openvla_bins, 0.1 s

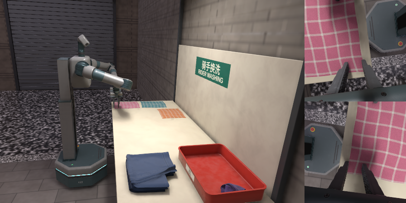R -402 54 2380, -7 91 40, 98 -2 21, 39. L -440 -4 2566, -1 98 18, -98 3 -21, 39. Base. Camera 775, 4 -96 -29

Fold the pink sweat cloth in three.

128 129 129 128 128 128 77 128 129 128 128 128 128 77 128 128 128
